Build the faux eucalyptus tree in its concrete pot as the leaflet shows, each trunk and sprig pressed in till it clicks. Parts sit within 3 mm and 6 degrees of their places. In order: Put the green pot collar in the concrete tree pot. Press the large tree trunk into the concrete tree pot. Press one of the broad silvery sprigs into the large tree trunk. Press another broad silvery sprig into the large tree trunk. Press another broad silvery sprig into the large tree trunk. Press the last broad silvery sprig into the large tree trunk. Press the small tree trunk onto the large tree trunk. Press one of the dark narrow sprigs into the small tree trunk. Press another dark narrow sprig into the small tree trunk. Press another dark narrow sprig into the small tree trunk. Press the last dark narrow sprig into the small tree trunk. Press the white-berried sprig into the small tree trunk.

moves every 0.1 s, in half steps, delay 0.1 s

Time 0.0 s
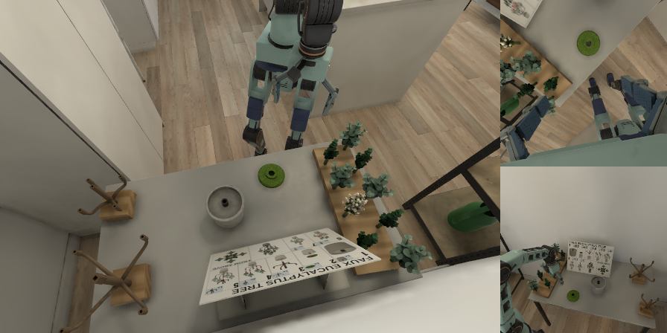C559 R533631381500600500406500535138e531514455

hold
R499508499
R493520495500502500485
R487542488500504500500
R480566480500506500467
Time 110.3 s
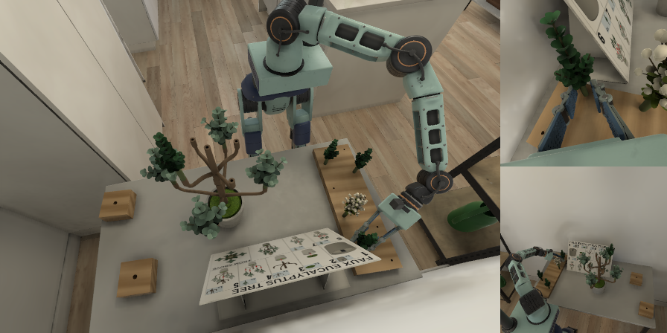C559 R582695292437560451438500579031e603603396

hold
R500500500500500500469
hold
hold
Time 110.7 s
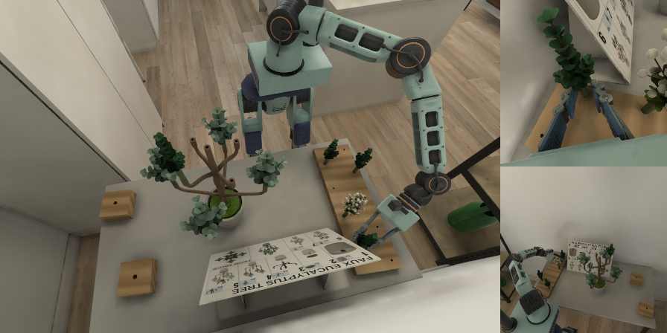C559 R582696292437560451438501579025e603603395

hold
hold
hold
hold
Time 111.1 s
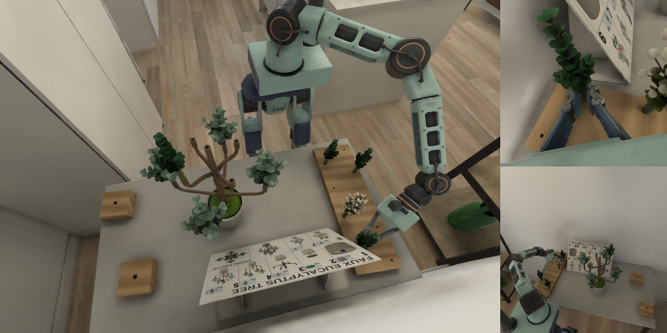C559 R582696292437560451438500579012e603603395

hold
R500486500
R500470500
R500450503
R497430505500502500500
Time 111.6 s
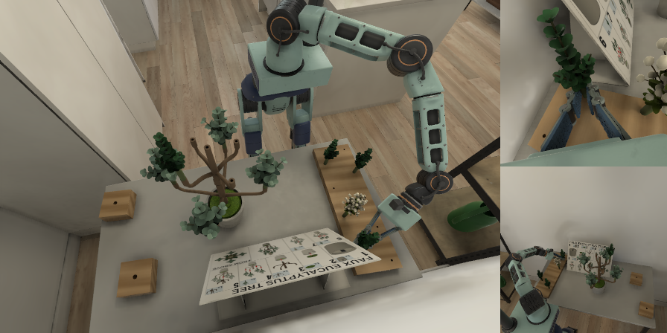C559 R582691292438560451438501579012e604598397

R489408512500508500500
R479398516500514500500
R468394518500518500500
R458400519501520501500
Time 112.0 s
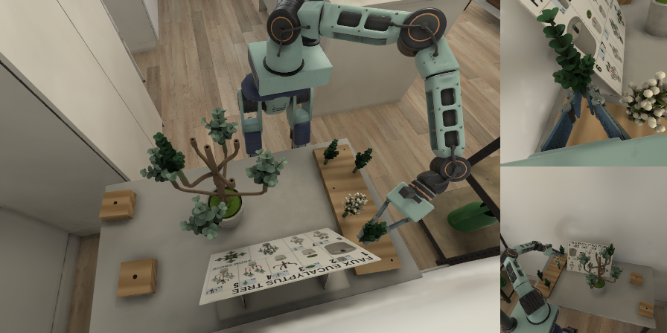C559 R578671295435561454443501582012e604582400

R448402514501520501500
R439404509501520501500
R432410507501518501500
R426416504501518501500
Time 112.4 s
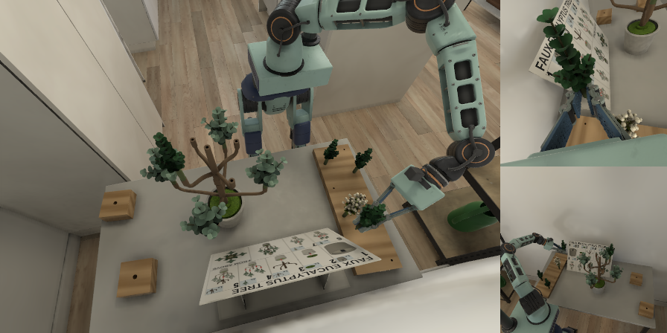C559 R566650298429561465456501590012e599567400

R421420501499518501500
R418424501499516501500
R413428502501516501500
R411430502501516501500
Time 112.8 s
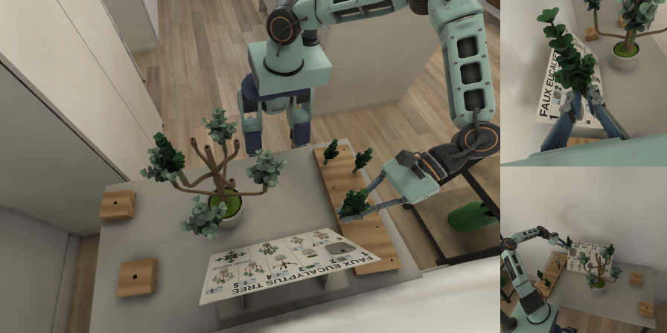C559 R546631299425561475469501595012e592557398

R406436503500516500500
R405438507500514500500
R406442509500514500500
R403444511500516503500e470478487
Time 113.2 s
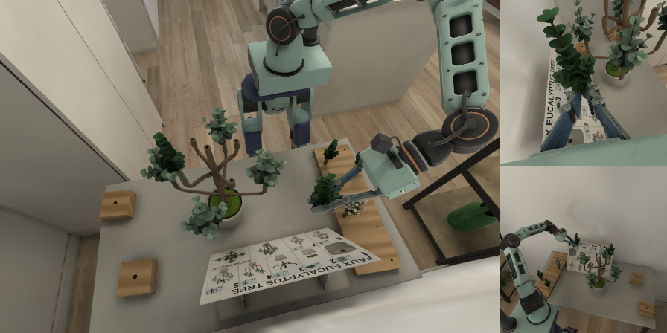C559 R528619300423562482478500598012e584549395

R403450517500516503500e470482487
R404452521500516500500e467478487
R399454525500518500500e465478485
R401458527500518500500
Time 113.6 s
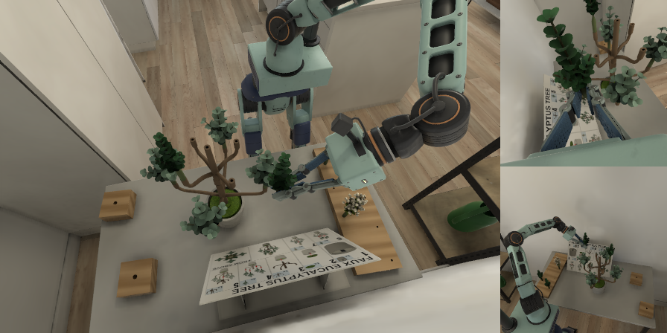C559 R507607304422562492490501600012e577544393

R415468528501516501500
R429474526500514503500
R451486520499510501500
R469494514500508500500
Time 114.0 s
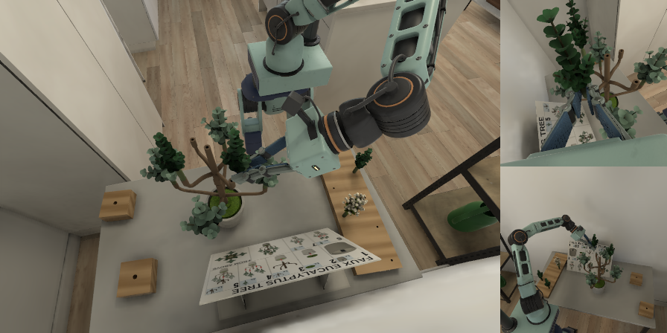C559 R488601310421561502503501600012e571541390

R487498506
hold
R501500501
hold
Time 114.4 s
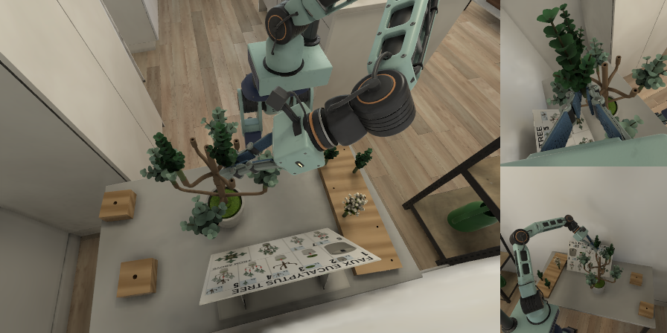C559 R487601311421561503505500600012e570541390

R500502500
R500506500
R500512500
R500516500
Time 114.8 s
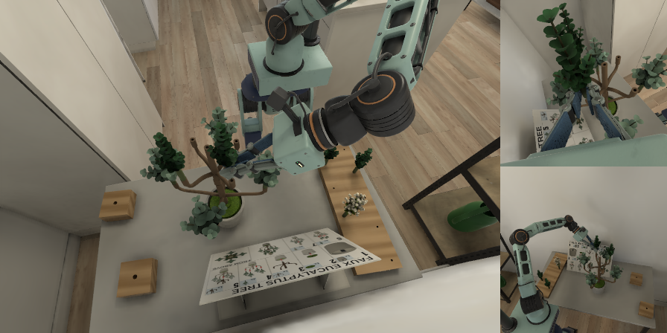C559 R486602311421561504505500600012e571541389

R500518500
R500514500
R500510500
hold
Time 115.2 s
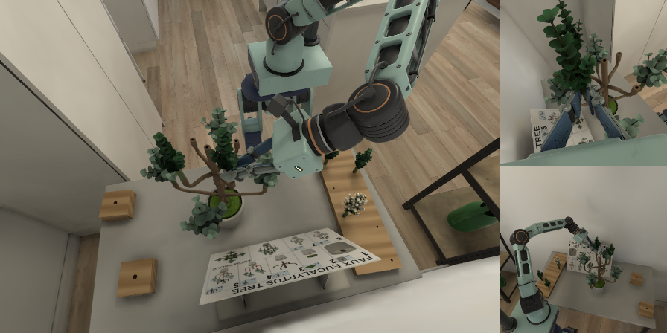C559 R486605311421561503504500600012e571543389

R500502500
hold
hold
R500508500
R500516500
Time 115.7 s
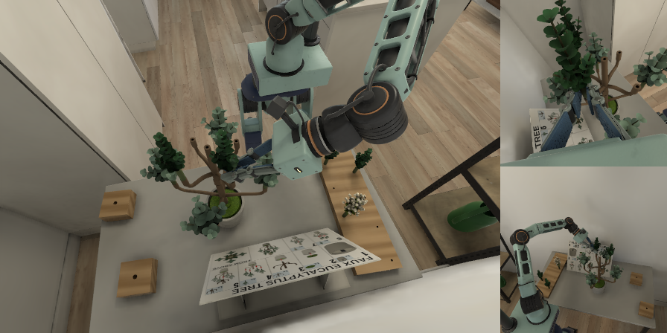C559 R486606311421561503505500600012e571543388

R500522500
R499524501
R499524501
R499528501
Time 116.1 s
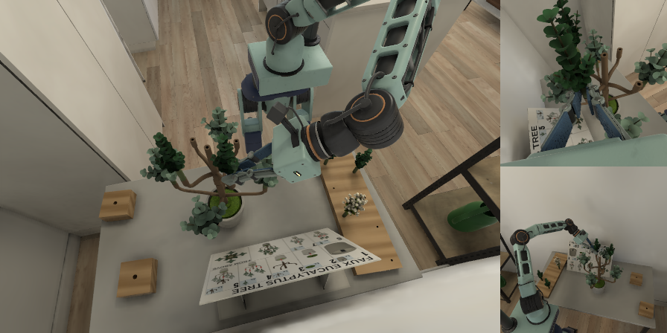C559 R487608311420560503504501600012e572544388

hold
hold
R499518501
R499512501
R499504501
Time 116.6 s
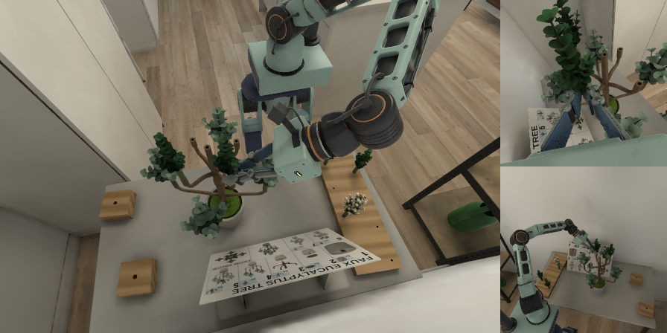C559 R487608311420560503504501600012e572544388

R499498501
R499496501
hold
hold
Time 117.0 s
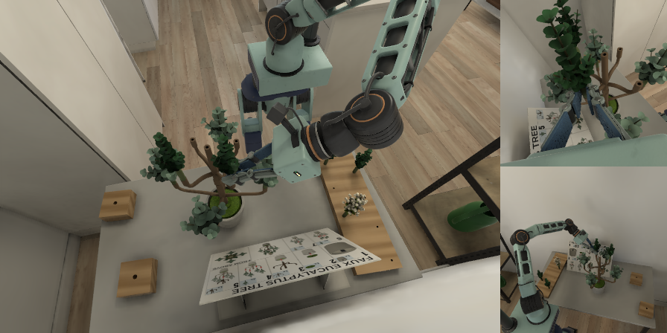C559 R487608311421561503504500600012e572544388

R499500501500500500519
R499502501
hold
R501504499
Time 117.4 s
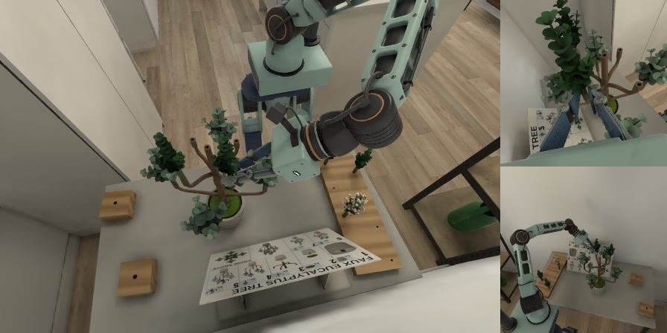C559 R486608311421561503504500600031e572544388

hold
hold
hold
hold
R510492499
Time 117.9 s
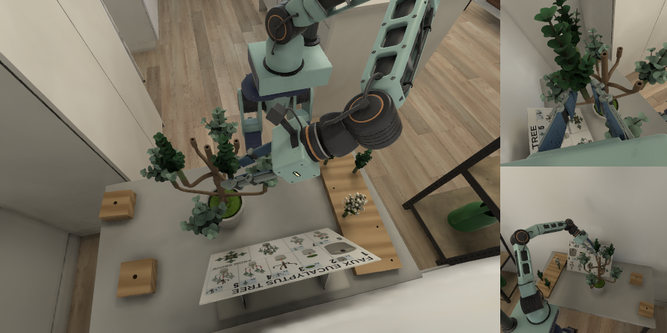C559 R486609311421561503504500600031e572544388

R523482498
R540470499
R557464500
R581462503
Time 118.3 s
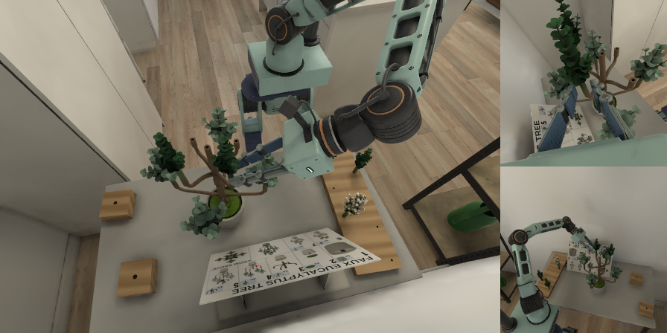C559 R497602311421561503504501600031e574542391

R597470510500502500500
R605488519500504500500
R606506526
R603522532
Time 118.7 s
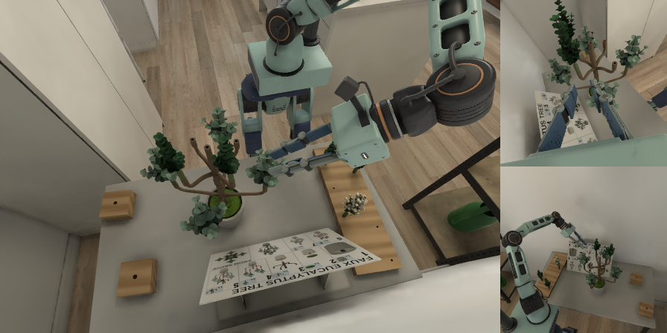C559 R520600315421561504505501600031e581543398

R601532536501502499500
R597538540
R594544542501500499500
R592546544
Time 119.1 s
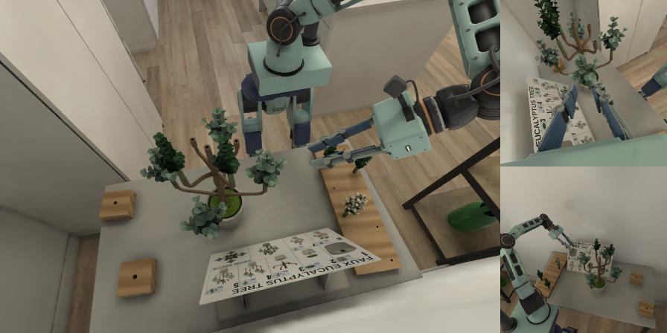C559 R538608323421562504505501600031e589546406

R592546544501498499500
R591546542
R587548543500498500500
R588552545500496500500
